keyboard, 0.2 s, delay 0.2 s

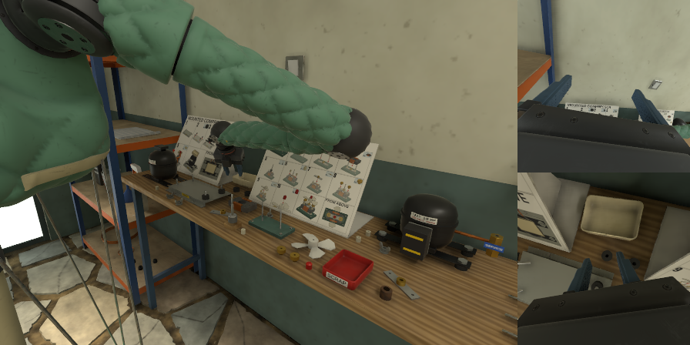R -102 371 1131, 13 87 48, 97 0 -26, 45. L -549 -210 1252, 80 7 59, 59 -3 -81, 110. Base. Camera 459, 0 31 95, 100 0 0

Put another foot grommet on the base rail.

R> d2 f13 w3
